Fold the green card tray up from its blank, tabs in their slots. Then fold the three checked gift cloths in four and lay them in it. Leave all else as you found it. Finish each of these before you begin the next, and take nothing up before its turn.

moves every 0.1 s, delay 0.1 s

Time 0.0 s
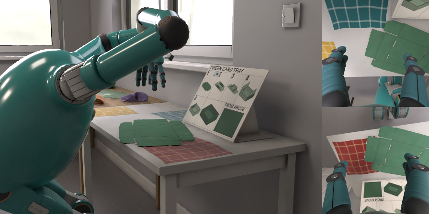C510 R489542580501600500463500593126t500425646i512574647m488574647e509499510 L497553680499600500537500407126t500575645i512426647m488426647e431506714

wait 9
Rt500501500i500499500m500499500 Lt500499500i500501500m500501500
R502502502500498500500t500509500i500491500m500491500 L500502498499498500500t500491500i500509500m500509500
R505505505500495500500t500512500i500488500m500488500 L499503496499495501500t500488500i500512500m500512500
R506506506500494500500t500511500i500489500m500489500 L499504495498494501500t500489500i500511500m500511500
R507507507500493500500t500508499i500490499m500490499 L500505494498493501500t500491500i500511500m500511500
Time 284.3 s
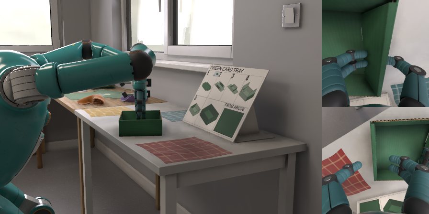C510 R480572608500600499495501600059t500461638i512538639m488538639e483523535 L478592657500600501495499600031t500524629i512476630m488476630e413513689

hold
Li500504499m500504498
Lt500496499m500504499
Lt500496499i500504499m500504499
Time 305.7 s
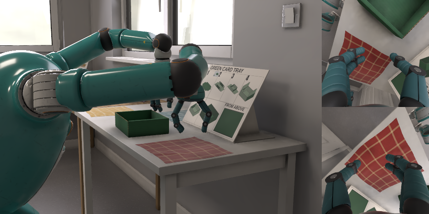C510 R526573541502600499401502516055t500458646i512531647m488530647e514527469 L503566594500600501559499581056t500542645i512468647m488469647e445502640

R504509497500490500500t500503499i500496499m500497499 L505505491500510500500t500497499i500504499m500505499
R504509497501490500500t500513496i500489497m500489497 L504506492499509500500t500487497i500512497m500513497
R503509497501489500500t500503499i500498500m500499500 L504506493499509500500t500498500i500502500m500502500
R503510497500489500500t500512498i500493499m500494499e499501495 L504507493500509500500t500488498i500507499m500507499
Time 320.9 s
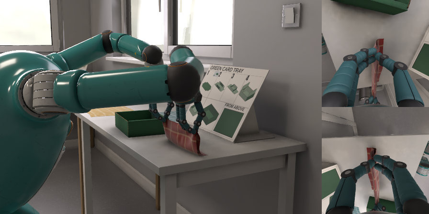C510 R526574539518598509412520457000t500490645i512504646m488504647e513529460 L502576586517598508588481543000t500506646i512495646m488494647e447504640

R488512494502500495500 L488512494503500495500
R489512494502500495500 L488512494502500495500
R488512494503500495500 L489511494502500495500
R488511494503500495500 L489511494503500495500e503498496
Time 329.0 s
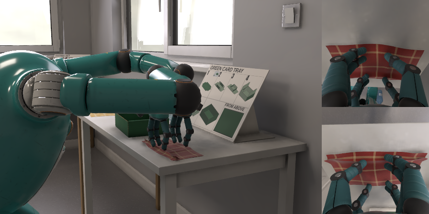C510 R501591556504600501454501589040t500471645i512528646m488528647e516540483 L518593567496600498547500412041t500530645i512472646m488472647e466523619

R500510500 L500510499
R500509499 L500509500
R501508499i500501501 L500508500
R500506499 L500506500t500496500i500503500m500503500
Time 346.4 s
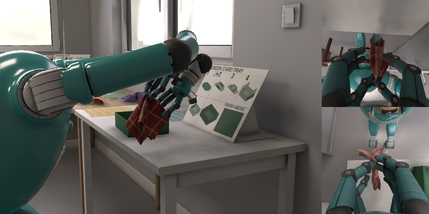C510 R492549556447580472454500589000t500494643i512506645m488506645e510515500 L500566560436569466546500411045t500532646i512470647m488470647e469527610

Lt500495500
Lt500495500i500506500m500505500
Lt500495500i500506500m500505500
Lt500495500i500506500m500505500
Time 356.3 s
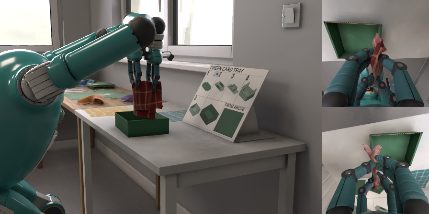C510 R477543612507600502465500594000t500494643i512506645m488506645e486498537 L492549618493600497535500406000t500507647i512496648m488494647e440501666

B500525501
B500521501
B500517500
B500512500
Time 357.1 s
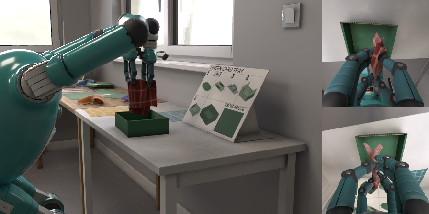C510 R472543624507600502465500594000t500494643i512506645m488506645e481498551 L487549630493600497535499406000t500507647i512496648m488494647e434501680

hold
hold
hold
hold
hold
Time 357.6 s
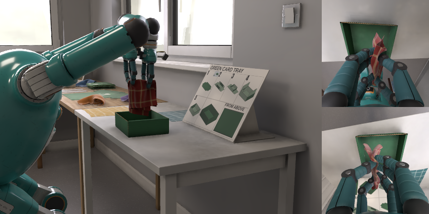C510 R472543624507600502465500594000t500494643i512506645m488506645e481498551 L487549630493600497535500406000t500507647i512496648m488494647e434501680

hold
hold
hold
R500504500 L500504500
R500508500499500500500 L500508500499500500500
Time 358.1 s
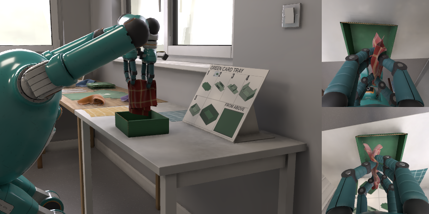C510 R472543624507600502465500594000t500494643i512506645m488506645e481498551 L487549630493600497535500406000t500507647i512496648m488494647e434501680

R500510500 L500510500
R500511500498500499500 L500511500498500499500
R500512499 L500512500498500499500
R500513499498500499500 L501512500498500499500
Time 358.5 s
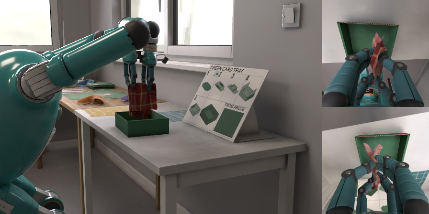C510 R472547624508600501465502594000t500494643i512506645m488506645e481500551 L487553630494600495535498406000t500507647i512496648m488494647e434503682

R500512499 L501512499498500499500
R500512499498500499500 L501512499498500499500
R500511499497500499500 L501511498497500499500
R501510498496500499500 L501509497496500499500
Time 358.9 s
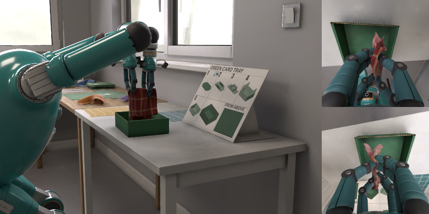C510 R472553623509600498465505594000t500494643i512506645m488506645e482502552 L488558630495600492535495407000t500507647i512496648m488494647e435505684

R502509496495500498500 L502508495495500498500
R502508494495500498500 L503508494495500498500
R502507493495500498500 L503507493495500498500
R502507493495500498500 L503507492495500498500
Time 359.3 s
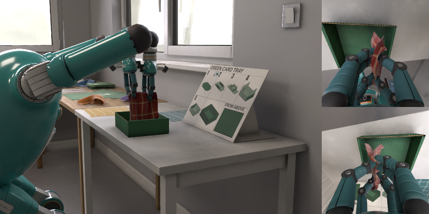C510 R473557622511599491466512593000t500494643i512506645m488506645e483503554 L488562627497599486535488407000t500507647i512496648m488494647e435508686

R502508494496500499500 L502507493496500498500
R502508494496500499500 L502507494496500498500
R502507494496500498500e499498502 L503507494496500499500
R502506495496500498500 L503507495496500499500
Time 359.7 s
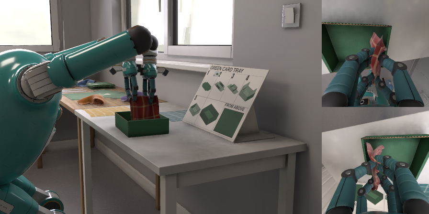C510 R474560619514598485466519592000t500494643i512506645m488506645e483504555 L489565624500598479535481408000t500507647i512496648m488494647e435511688

R502505495497500499500 L502506495497500499500
R501505496498500500500 L501505496498500499500
R501503497499500500500
hold
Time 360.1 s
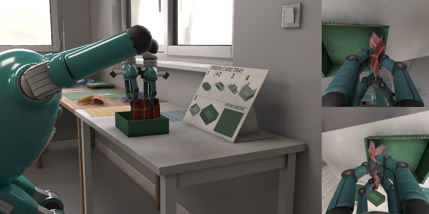C510 R475562617515597480466524591000t500494643i512506645m488506645e483503556 L490568622501597475534476409000t500507647i512496648m488494647e435513688

hold
hold
hold
hold
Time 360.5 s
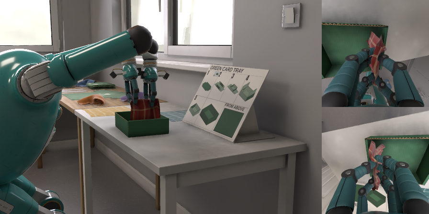C510 R475563616515597480466524591000t500494643i512506645m488506645e483504556 L490568622502597475534476409000t500507647i512496648m488494647e435514689

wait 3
R499502502499500499500 L500502501499500500500
R498505504 L499505503498500499500
R498506505498500500500 L499506505
R498507505498500500500 L499506505498500499500
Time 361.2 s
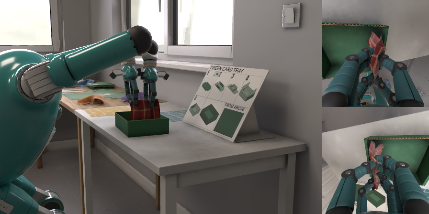C510 R474563617516596479467525591000t500494643i512506645m488506645e483504557 L490569622502596474534475409000t500507647i512496648m488494647e435514690

R497507505498499499500 L498508505
R497508506 L498508506498500500500
R497508507498500499500 L498508507
R497509507 L498509507498500499500
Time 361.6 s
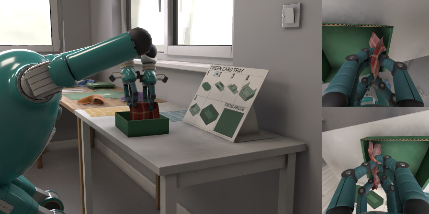C510 R473566619517596477466528590000t500494643i512506645m488506645e483505561 L489572624503596471534472410000t500507647i512496648m488494647e434517693

R497509508498500499500 L497509508498500499500
R497509508498500499500 L497508509498500499500
R496509509 L497509509498500499500
R496510509498500500500 L497510509498500499500
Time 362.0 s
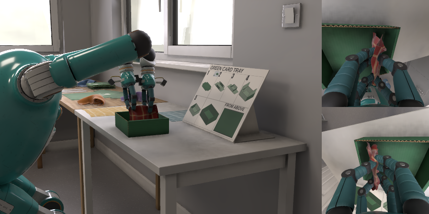C510 R472570623518595474467531589000t500494643i512506645m488506645e482507567 L488576628504595468533469411000t500507647i512496648m488494647e431519698

R496510509498500500500 L497509508498500500500
R496509509498500499500 L497509509498500500500
R497509509 L497509509e494501509
R497510509499500499500e496503512 L497510509499500499500
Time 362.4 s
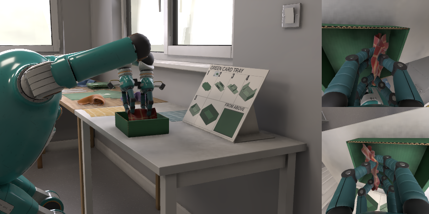C510 R471574627519594471467534588000t500494643i512506645m488506645e481510573 L487580631504594466533466412000t500507647i512496648m488494647e429522702

R496510508 L497509509
R496508509499500500500 L497509508499500500500
R497509508 L497509508498500500500
R497509507499500500500 L498508508
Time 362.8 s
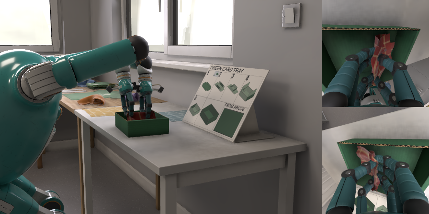C510 R469578630519593469467536588000t500494643i512506645m488506645e479512578 L485584635505593464533465412000t500507647i512496648m488494647e426523706

R497508507 L498508507
R497507507 L498508507
R497507506 L498507506
R498507505 L498506505
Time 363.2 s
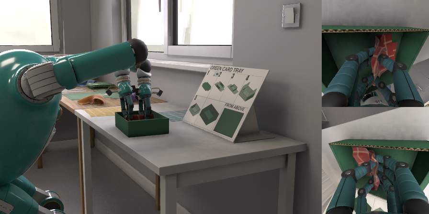C510 R468582634519593468467536587000t500494643i512506645m488506645e478514582 L484587638505593463533463413000t500507647i512496648m488494647e424525709

R498506504 L498506505
R498505504 L499505505
hold
hold
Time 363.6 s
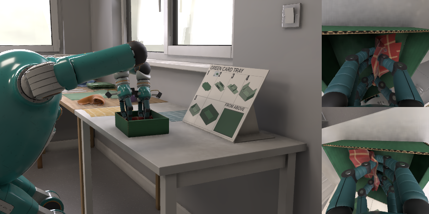C510 R467585636519593469467536587000t500494643i512506645m488506645e477516584 L483590640505593463533463413000t500507647i512496648m488494647e423527710

R500500500
L500500500
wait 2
Rt500508496i500494497m500493497 Lt500484491i500514493m500512494
R499499500t500498499i500502499m500502499 L500499500t500496496i500501497m500501497
R499498501t500487501i500512501m500512501 L500498501t500511498i500487498m500488499
Rt500483503i500515502m500515502 Lt500516499i500483499m500484499
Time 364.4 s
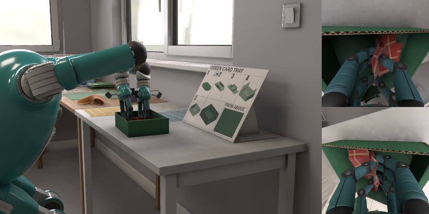C510 R467585636519593469467536587000t500494643i512507645m488506645e477516585 L483590641505593463533463413000t500507646i512495648m488494647e423527710

R500498500t500484503i500514502m500514502 L500499500t500518500i500482499m500483500
R500497501t500492501i500508501 L500497501t500510501i500490501m500491501
R498491504 L499491504t500503500i500496500
R496484506i500501500m500501500 L498484507
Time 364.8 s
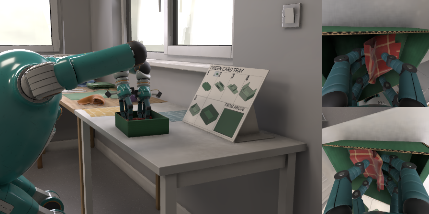C510 R467584636519593469467536587027t500477646i512521646m488521647e477516585 L483589641505593463533463413028t500524645i512478646m488478646e423526710

R496480506500499500500 L498480507501499500500t500499500
R497479505501498500500e495487501 L499479507501498500500
R498480502503496502500e499487494 L500479505503496502500
R498481500505493503500e503489488 L501479504505493504500
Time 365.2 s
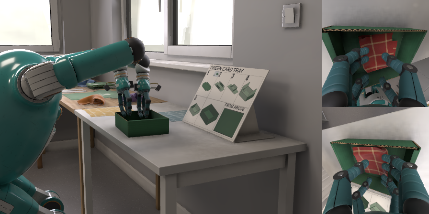C510 R466576639520593469466536587028t500477645i512522647m488522647e475512586 L483581644506593464534464413029t500523645i512478646m488478647e421523712

R499482498506491504500e506491483 L502479503506491504500
R500482497507491505500e507492481 L502480503507490504500
R500482496507491505500 L501481503507490504500
R500483495506490504500 L501481502507490505500
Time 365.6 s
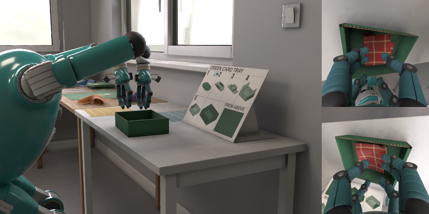C510 R465568638517596480454526585028t500477645i512522647m488522647e477507579 L484572646505596473546474415028t500523645i512478646m488478647e422516708

R501485494506490504500 L502482502507491505500
R502487493507491505500 L502484502507491504500
R502490491507491505500 L502488502507491504500
R502492490506491505500 L502490501506491504500
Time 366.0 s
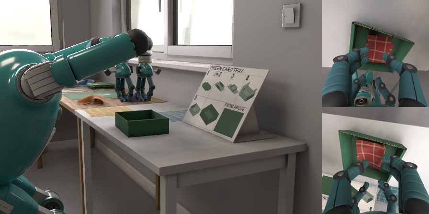C510 R465561636513599492441514579028t500477645i512522647m488522647e480506570 L484565647501599483559486421028t500523645i512478646m488478647e424509703

R503494489505492504500 L502493500505492504500
R504495488505493503500 L502495501505493503500
R504497488504494503500 L501497501505494503500
R504499490503495503500 L501498500504495502500
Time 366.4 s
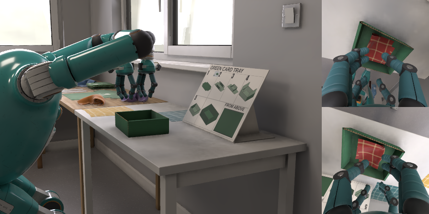C510 R466558632508600502431504572028t500477645i512522647m488522647e484507560 L485561648497600491569496428028t500523645i512478646m488478647e427506698

R502500494 L501499500502497501500
R501500498
R500500500500500500500
hold
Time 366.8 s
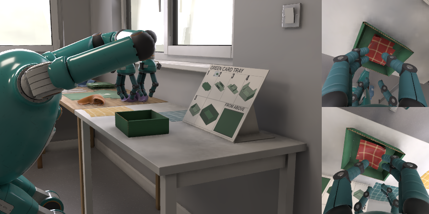C510 R467558629505600505427500569028t500477645i512522647m488522647e485508555 L485561648496600495573500431028t500523645i512478646m488478647e428505696

hold
B500501500
B500504500
B500507500
B500510500
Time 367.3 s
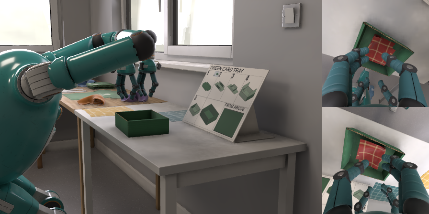C510 R467558629505600505427500569028t500476645i512522647m488522647e485509555 L485561648496600495573500431028t500523645i512478646m488478647e428505697

B500513500
B500516500
B500519500
B501521500
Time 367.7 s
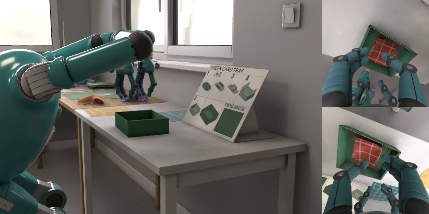C510 R465558634505600505427500569028t500477645i512522647m488522647e483509560 L483561653496600495573500431028t500523645i512478646m488478647e426505702

B501523500
B500525500
B500528499
B500530499
